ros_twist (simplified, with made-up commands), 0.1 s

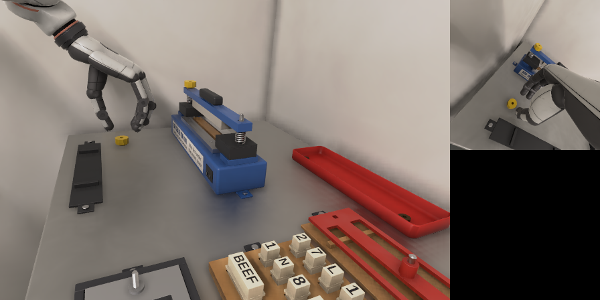R 539 207 64, -1 0 -100, 94 -35 -1, 38, tips 21 37 177, 30 96 178, 5 96 178, -18 97 172, -39 99 155. Base. Camera 270 -430 266, 64 67 -38, 73 -68 5

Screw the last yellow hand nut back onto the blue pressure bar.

twist: {linear: {x: 0.018, y: 0.055, z: -0.079}, angular: {x: 0.00, y: 0.00, z: 0.00}}
gripper: {position: 0.038}
thumb: {thumb_x: 0.000, thumb_y: 0.000, thumb_z: 0.000}
index: {index_x: 0.000, index_y: 0.000, index_z: 0.000}
middle: {middle_x: 0.000, middle_y: 0.000, middle_z: 0.000}
ring: {ring_x: 0.000, ring_y: 0.000, ring_z: 0.000}
little: {little_x: 0.000, little_y: 0.000, little_z: 0.000}
cmd_vel: {linear: {x: 0.000, y: 0.000}, angular: {z: 0.00}}
